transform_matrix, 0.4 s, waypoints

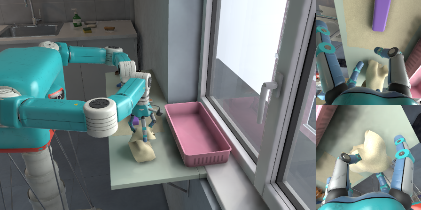R 479 -95 129, 0 0 -100, -100 -9 0, 37, tips 0 -23 123, 75 0 122, 0 28 124, -85 0 117. L 423 92 109, -1 0 -100, 58 82 -1, 40, tips 0 27 123, 96 0 109, 0 -27 123, -96 0 108. Base. Camera 465 -1093 768, 7 88 -47, 100 -8 -1
right matrix: 0.092 -0.996 0.002 0.479 -0.996 -0.092 -0.004 -0.095 0.004 -0.001 -1.000 0.129; gripper: 0.037; thumb: 0.000 -0.023 0.123; index: 0.075 0.000 0.122; middle: 0.000 0.028 0.124; ring: -0.085 0.000 0.117
left matrix: -0.817 0.576 -0.005 0.423 0.576 0.817 -0.005 0.092 0.001 -0.007 -1.000 0.109; gripper: 0.040; thumb: 0.000 0.027 0.123; index: 0.096 0.000 0.109; middle: 0.000 -0.027 0.123; ring: -0.096 0.000 0.108
base: 0.000 0.000 0.000

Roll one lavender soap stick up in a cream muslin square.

right matrix: 0.092 -0.996 -0.001 0.442 -0.996 -0.092 -0.004 -0.097 0.004 0.002 -1.000 0.100; gripper: 0.023; thumb: 0.000 -0.005 0.114; middle: 0.000 -0.001 0.110; ring: -0.085 0.000 0.118
left ring: -0.096 0.000 0.109
